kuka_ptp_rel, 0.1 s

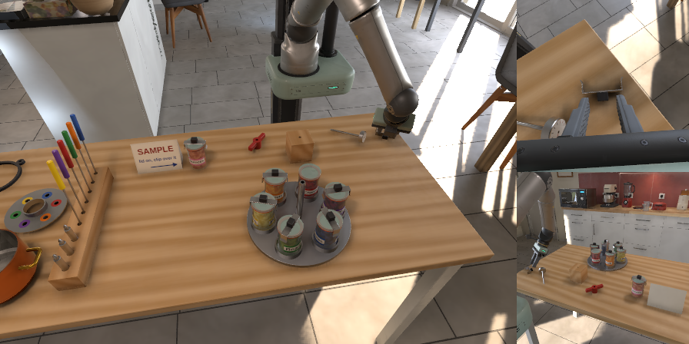R joints 7 48 31 105 4 54 47, 422 210 42, -48 29 -83, 51 86 0, 37. Torso joints 514. Base. Camera 1168 -326 667, -71 10 -70, 15 99 -2

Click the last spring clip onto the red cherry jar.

PTP_REL {A1 -0.33, A2 0.85, A3 -0.31, A4 0.20, A5 -0.15, A6 -1.05, A7 -0.14}
